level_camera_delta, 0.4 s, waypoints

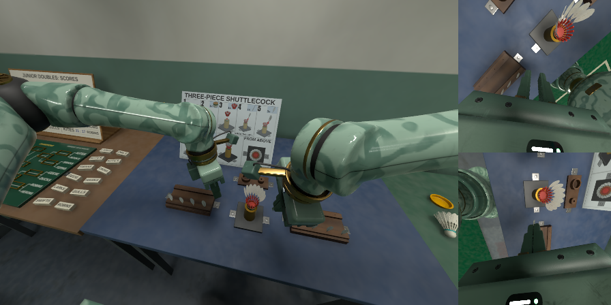R 114 321 180, -3 97 24, 1 -24 97, 0. L -38 366 251, 16 98 -9, 36 -15 -92, 16. Base. Camera 1354, 0 66 75, 100 0 0

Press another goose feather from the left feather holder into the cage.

R453520517509492496500 L480519498508534503500 B500500500
